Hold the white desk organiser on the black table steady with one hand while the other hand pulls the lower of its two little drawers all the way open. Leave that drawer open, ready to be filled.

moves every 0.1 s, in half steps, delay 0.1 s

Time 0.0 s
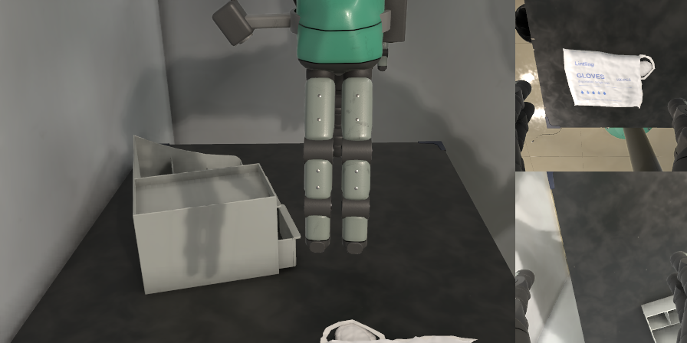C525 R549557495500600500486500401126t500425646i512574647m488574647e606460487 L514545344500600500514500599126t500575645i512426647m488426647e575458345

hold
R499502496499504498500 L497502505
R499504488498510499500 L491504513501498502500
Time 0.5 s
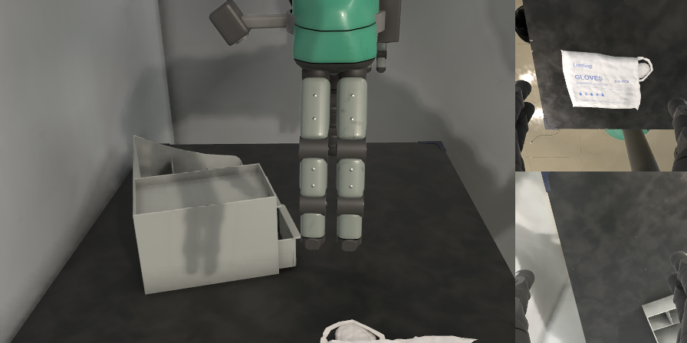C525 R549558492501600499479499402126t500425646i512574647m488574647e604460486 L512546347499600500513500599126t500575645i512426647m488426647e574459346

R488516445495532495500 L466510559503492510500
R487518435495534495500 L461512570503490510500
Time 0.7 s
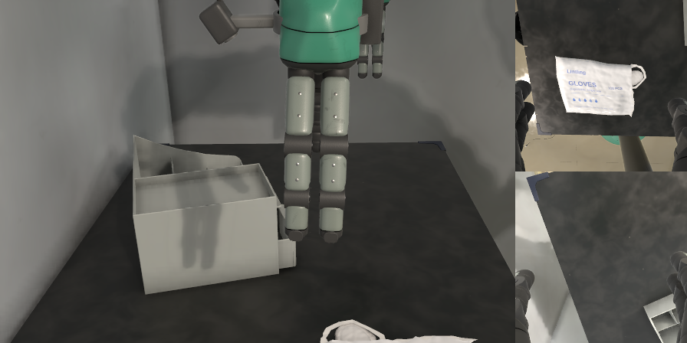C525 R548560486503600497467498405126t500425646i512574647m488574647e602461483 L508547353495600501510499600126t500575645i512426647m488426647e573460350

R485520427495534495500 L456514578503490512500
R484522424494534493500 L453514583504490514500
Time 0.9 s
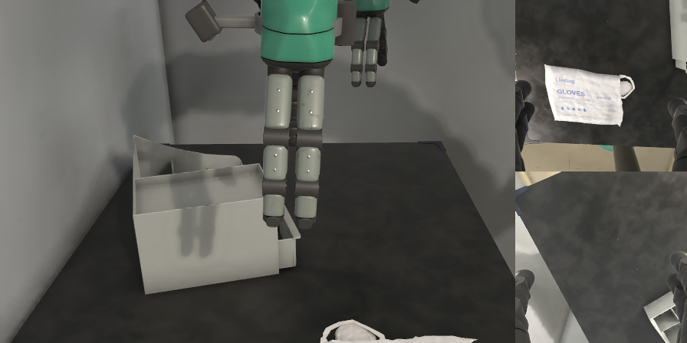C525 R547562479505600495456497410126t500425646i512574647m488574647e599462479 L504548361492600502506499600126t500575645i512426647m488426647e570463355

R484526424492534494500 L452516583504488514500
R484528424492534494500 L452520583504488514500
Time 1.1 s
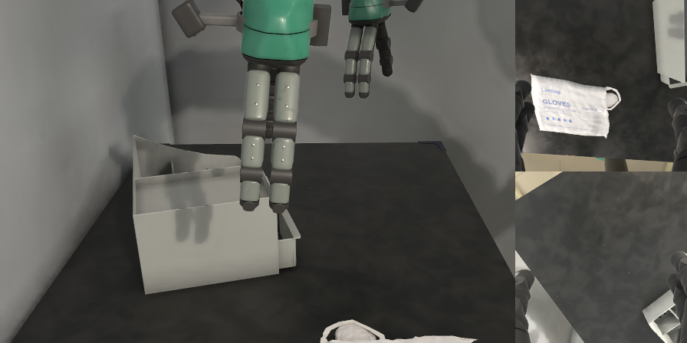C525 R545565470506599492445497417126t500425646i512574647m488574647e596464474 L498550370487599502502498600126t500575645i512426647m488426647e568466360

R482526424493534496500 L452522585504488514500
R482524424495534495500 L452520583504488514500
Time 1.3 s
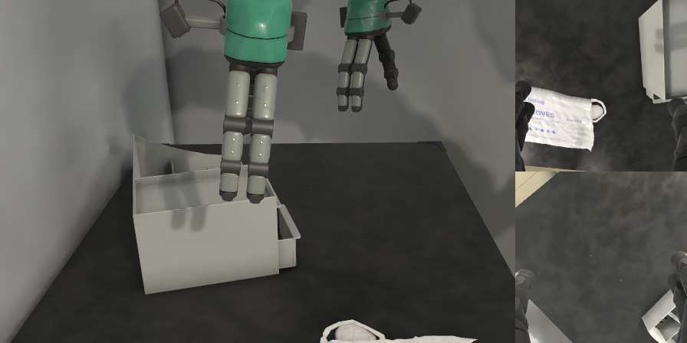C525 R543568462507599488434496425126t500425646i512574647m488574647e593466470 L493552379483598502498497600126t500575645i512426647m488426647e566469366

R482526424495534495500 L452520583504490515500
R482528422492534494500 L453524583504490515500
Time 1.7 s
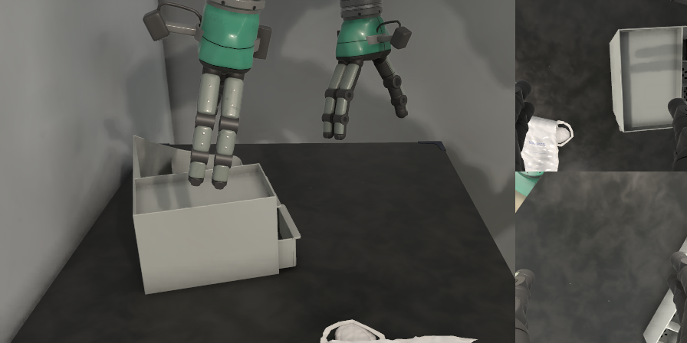C525 R539573446508598482417497444126t500425646i512574647m488574647e587471462 L483556397473596503490494599126t500575645i512426647m488426647e561478377

R480534433495534495500 L456532576504490514500
R477532438495534495500 L459532571504490514500
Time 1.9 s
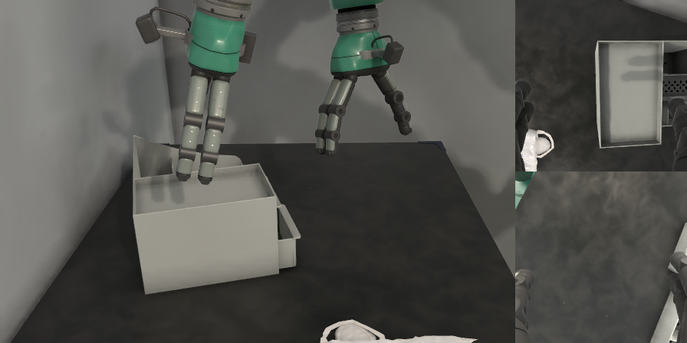C525 R537577438508598480411498455126t500425646i512574647m488574647e584474458 L478560405469595503486493599126t500575645i512426647m488426647e558485383

R478532448493534496500 L466534559503490512500
R480532462493532496500 L471536547503492510500
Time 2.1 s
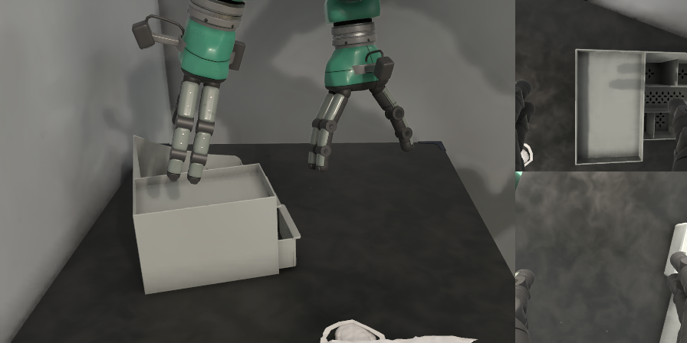C525 R534580432507597477406499467126t500425646i512574647m488574647e582478455 L474563411466594502483491598126t500575645i512426647m488426647e556491387

R483526475495524495500 L481530532502494508500
R488520487497516497500 L492528517502496506500
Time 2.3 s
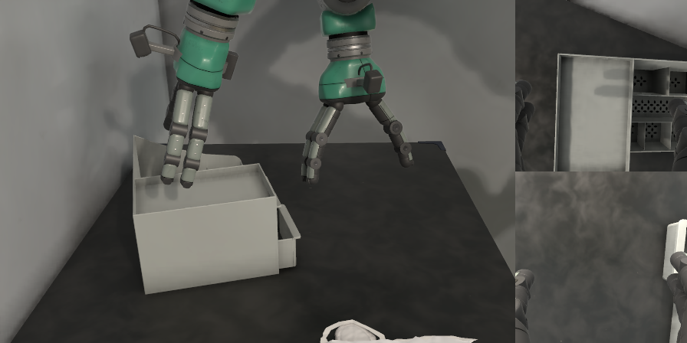C525 R532583430507596474403500476126t500425646i512574647m488574647e580481454 L471566415463593502481490598126t500575645i512426647m488426647e555495390

R493510496498510501500 L499516504
L500506500
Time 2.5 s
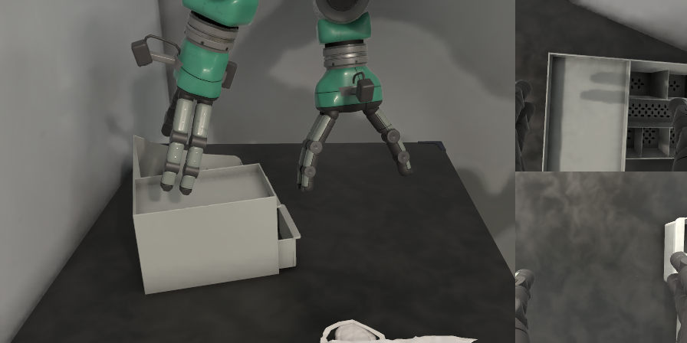C525 R531585429506596473402500480126t500425646i512574647m488574647e579482454 L471568416462592502480490597126t500575645i512426647m488426647e556495390

hold
R500500500500500500500
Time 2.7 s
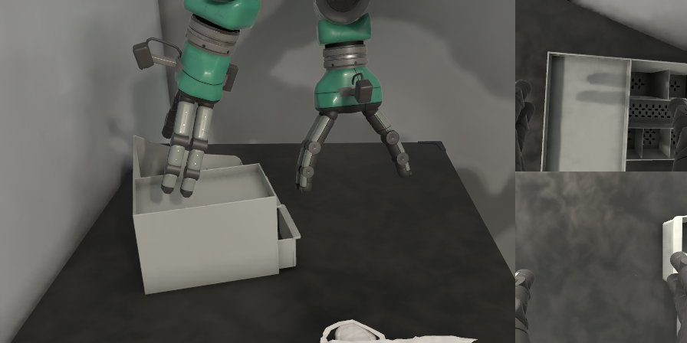C525 R531585429505596473402500480126t500425646i512574647m488574647e579482454 L471569416462592502480490597126t500575645i512426647m488426647e556495390

hold
R498502499 L499502498
R493502496 L499506496
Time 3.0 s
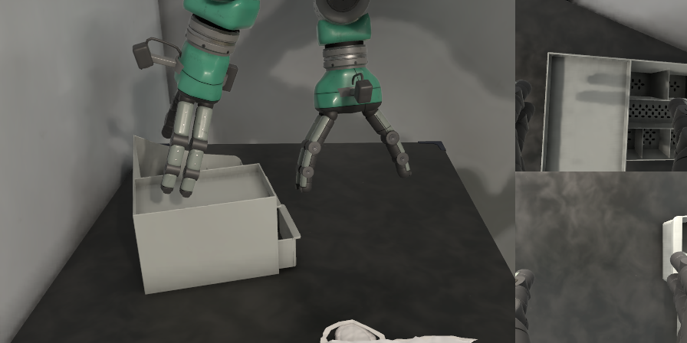C525 R531585429505596473402500480126t500425646i512574647m488574647e579482454 L471569416462592502480490597126t500575645i512426647m488426647e556495390

R485506491 L496514493
R478512487 L496522491
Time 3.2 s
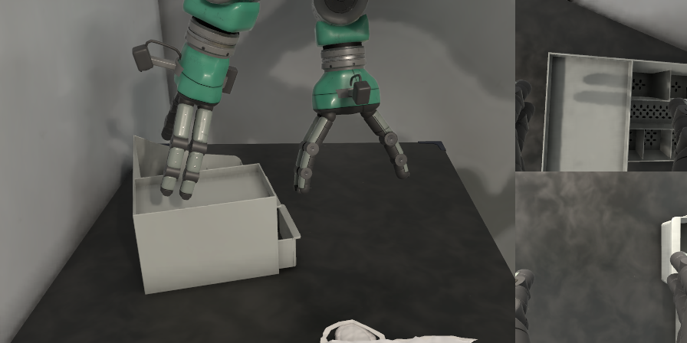C525 R530585428505596473402500480126t500425646i512574647m488574647e578483453 L471570415461592502480490597126t500575645i512426647m488426647e555496390

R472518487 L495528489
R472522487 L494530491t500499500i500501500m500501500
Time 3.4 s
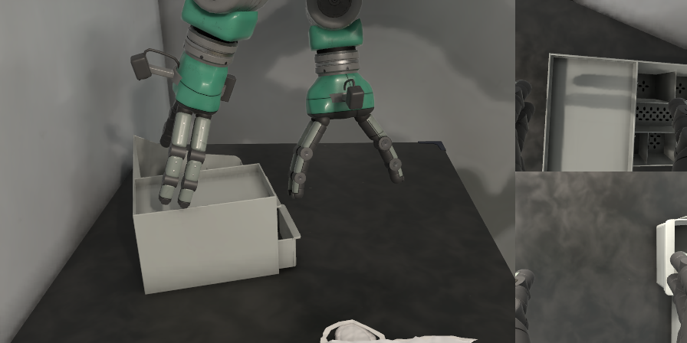C525 R527587427505596473402500480126t500425646i512574647m488574647e576485451 L470573414462592502480490597126t500575645i512426647m488426647e555497389

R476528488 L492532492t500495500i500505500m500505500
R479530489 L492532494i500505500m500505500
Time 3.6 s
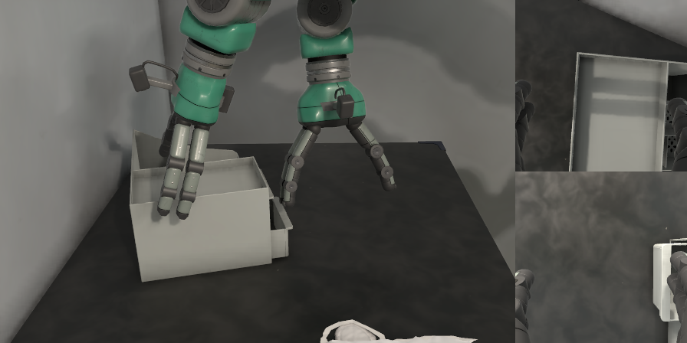C525 R524590425506596473402501480126t500425646i512574647m488574647e573489450 L469576413462592502480490597126t500573646i512428647m488428647e554499389

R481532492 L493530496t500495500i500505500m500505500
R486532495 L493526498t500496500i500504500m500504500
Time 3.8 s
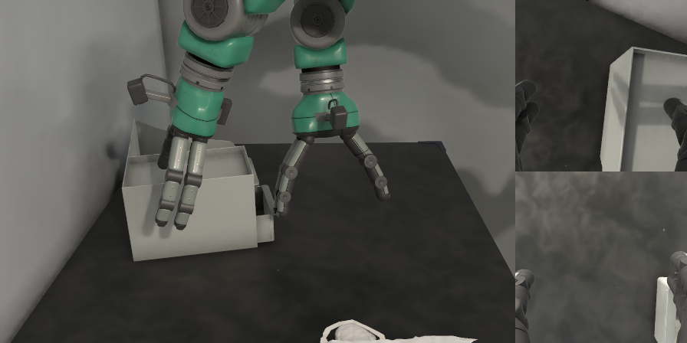C525 R522593424506596473402500480126t500425646i512574647m488574647e571492448 L469580412462592502480490597121t500570646i512432647m488432647e553502388

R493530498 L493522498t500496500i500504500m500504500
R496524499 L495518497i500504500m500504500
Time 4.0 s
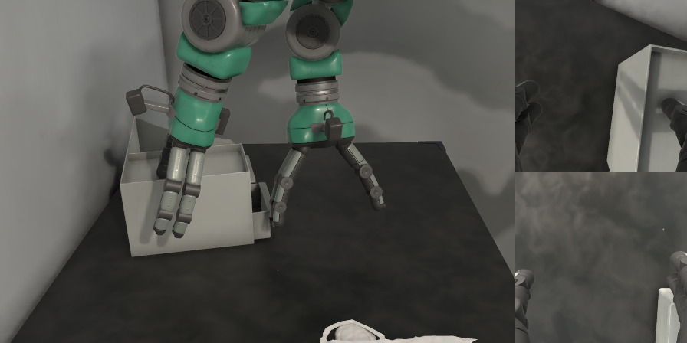C525 R521597424506596473402500480126t500425646i512574647m488574647e570495448 L468582412461592502480489597117t500569645i512435647m488435647e552503388

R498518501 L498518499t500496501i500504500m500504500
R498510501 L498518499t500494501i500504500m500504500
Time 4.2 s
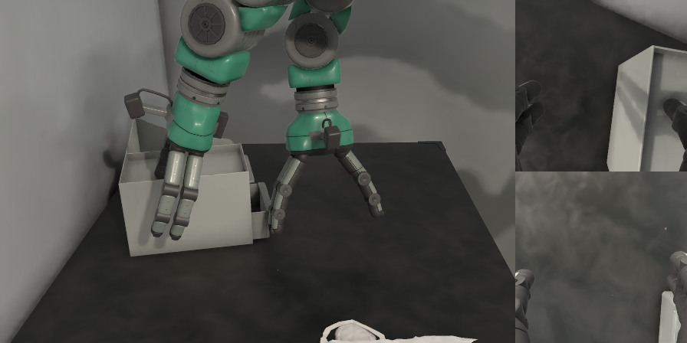C525 R521599424505596473402500480126t500425646i512574647m488574647e569496448 L467582412461592504480488597116t500570644i512437647m488437647e552503387

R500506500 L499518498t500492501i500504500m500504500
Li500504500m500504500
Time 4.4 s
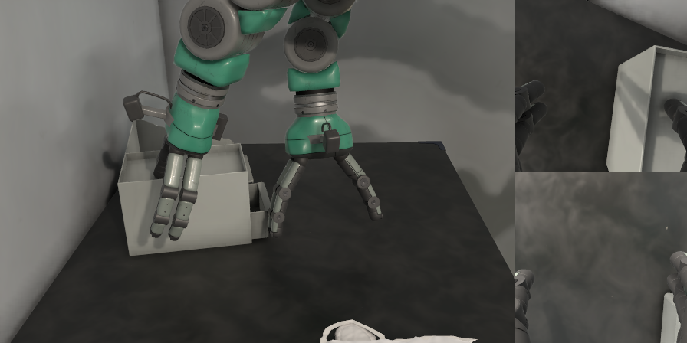C525 R521599424505596473402500480126t500425646i512574647m488574647e569497448 L467583412460592505480487597115t500571644i512440647m488440647e552503387

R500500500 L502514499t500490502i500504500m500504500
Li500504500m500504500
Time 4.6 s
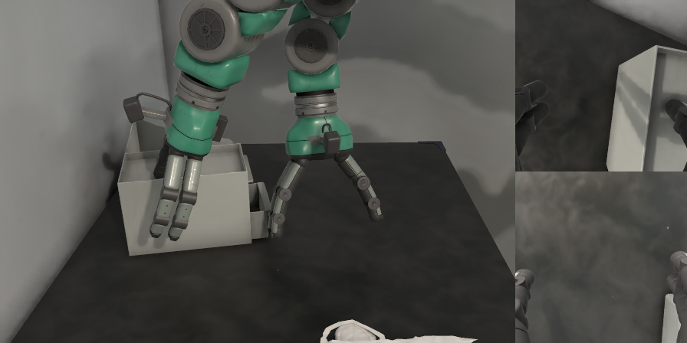C525 R521599424505596473402500480126t500425646i512574647m488574647e569497448 L467583412460592505480486597112t500571643i512442647m488442647e552503387

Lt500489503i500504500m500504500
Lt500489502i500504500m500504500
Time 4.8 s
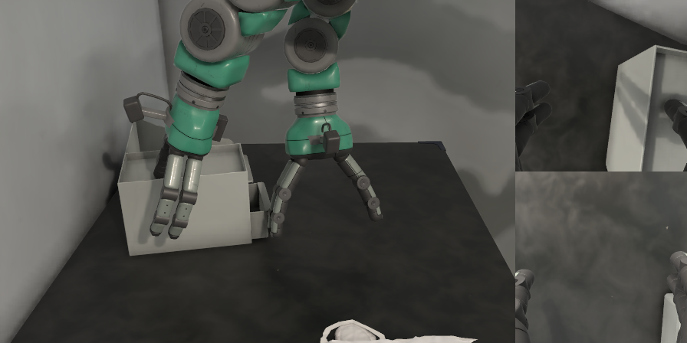C525 R521599424505596473402500480126t500425646i512574647m488574647e569497448 L467583412460592505480486597108t500570643i512445647m488445647e552503387

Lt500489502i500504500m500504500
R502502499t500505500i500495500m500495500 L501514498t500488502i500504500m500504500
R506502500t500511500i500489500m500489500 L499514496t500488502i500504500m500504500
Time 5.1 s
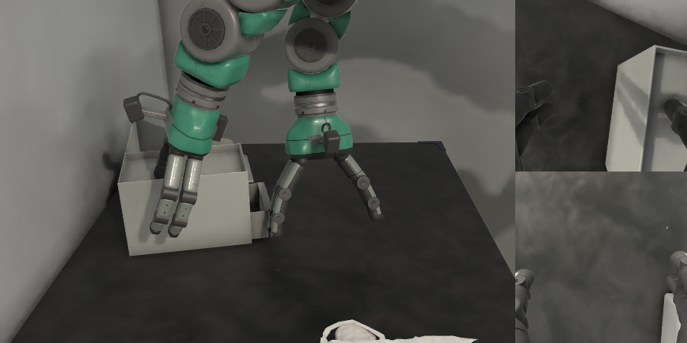C525 R521599424505596473402500480126t500425646i512573647m488573647e569497448 L467583413460592505480486597105t500569643i512447647m488447647e552503387

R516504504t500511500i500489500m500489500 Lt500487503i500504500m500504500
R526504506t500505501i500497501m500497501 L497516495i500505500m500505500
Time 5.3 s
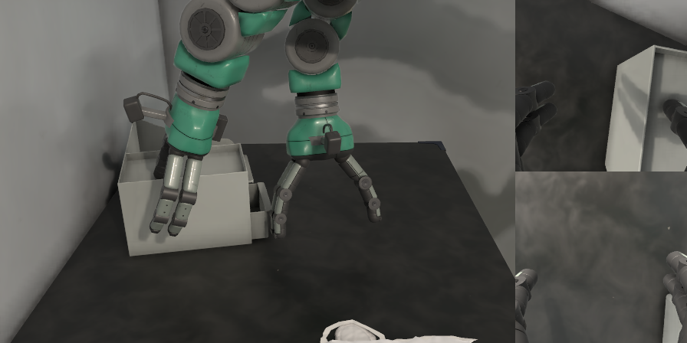C525 R522600424505596473402500480115t500433646i512565647m488565647e570496448 L467583413460592505480486597102t500568643i512449647m488449647e552504387

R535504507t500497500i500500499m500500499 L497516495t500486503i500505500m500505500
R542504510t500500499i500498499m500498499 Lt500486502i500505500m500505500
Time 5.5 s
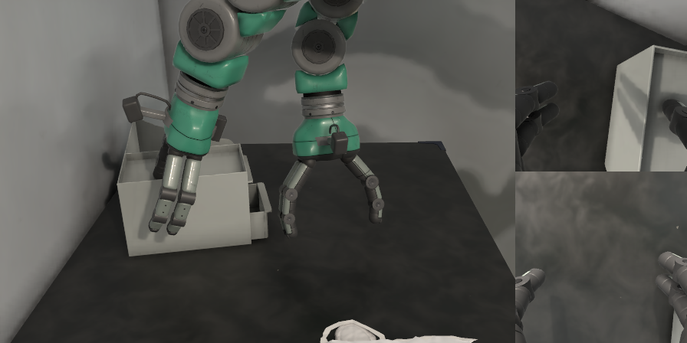C525 R525600425505596473402500480111t500436646i512564647m488564647e572494450 L466583412460592505481486597099t500568643i512452647m488452647e551504387

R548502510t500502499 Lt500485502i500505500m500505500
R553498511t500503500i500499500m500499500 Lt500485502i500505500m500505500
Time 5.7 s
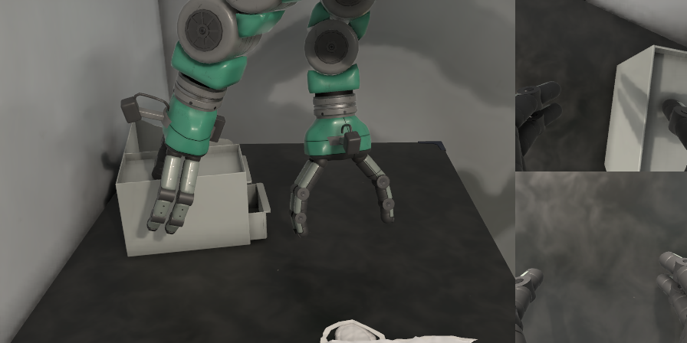C525 R530601426505596473402500480110t500435646i512562647m488562647e575492452 L466583412460592505481486597095t500567643i512455647m488455647e551504387

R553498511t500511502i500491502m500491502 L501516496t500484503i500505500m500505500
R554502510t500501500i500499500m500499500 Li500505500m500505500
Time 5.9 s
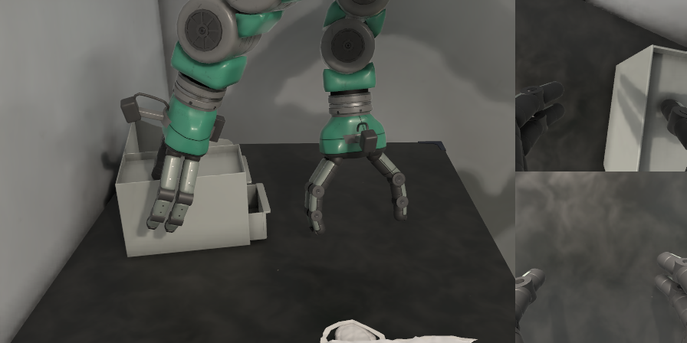C525 R535600427505596473402499480107t500437646i512561647m488561647e578489454 L466583412460592505480486597091t500566643i512458647m488458647e551504387

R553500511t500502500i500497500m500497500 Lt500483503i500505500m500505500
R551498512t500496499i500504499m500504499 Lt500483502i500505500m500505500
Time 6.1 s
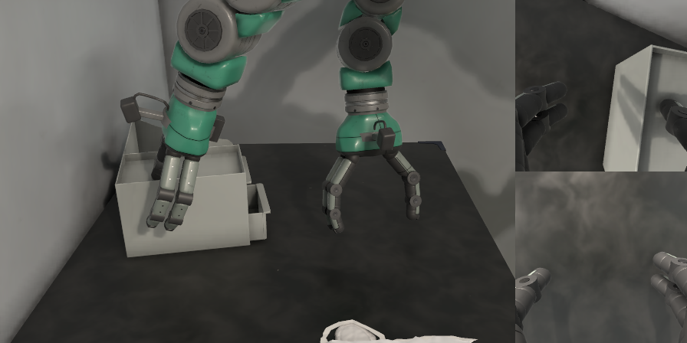C525 R541600428505596473402499480100t500441647i512558647m488558647e581487456 L466583412460592506480486597088t500565643i512461647m488461647e551504387

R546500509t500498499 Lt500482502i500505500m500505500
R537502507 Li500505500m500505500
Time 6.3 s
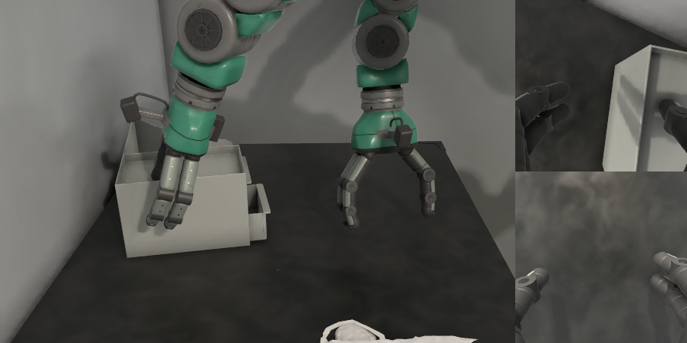C525 R547600429505596473402499480103t500439646i512559647m488559647e584485458 L466583413460592506480486597083t500563643i512464647m488464647e551504387

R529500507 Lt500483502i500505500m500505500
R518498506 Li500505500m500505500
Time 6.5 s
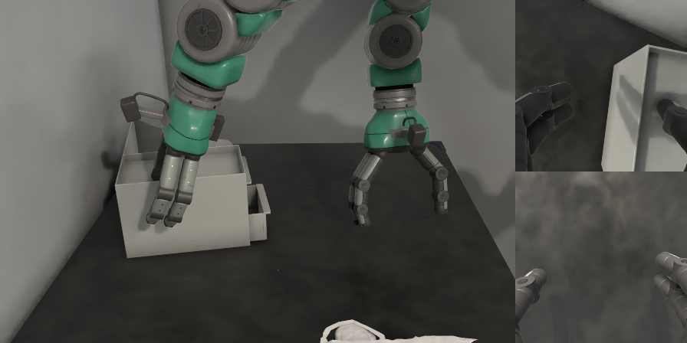C525 R551601430505596473402500480105t500438646i512560647m488560647e586484459 L466583413460592506480485597079t500562643i512466647m488466647e551504387

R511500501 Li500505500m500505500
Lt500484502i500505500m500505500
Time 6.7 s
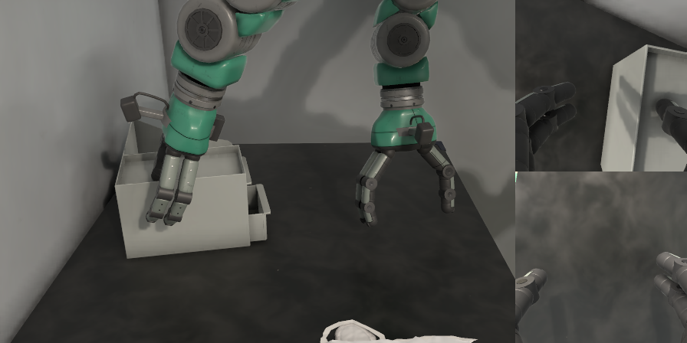C525 R552600430505596473402499480105t500438645i512561647m488561647e587484460 L466583413460592506480485597075t500561643i512469647m488469647e551504387

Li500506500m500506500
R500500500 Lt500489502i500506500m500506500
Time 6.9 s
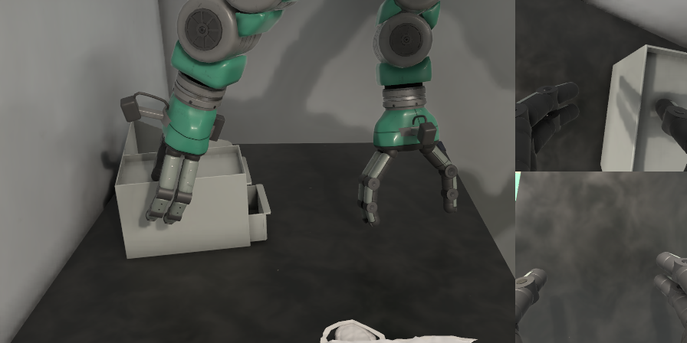C525 R552600430505596473402500480105t500438645i512561647m488561647e587484460 L466583413460592506480485597072t500561643i512472647m488472647e551504387

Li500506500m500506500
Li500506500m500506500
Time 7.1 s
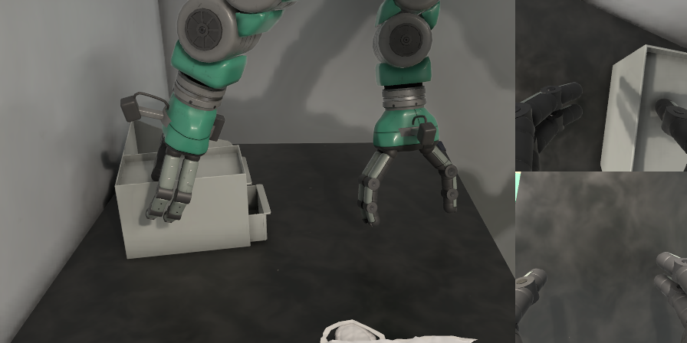C525 R552600430505596473402500480105t500438645i512561647m488561647e587484460 L466583413460592506480485597069t500561643i512476647m488476647e551504387

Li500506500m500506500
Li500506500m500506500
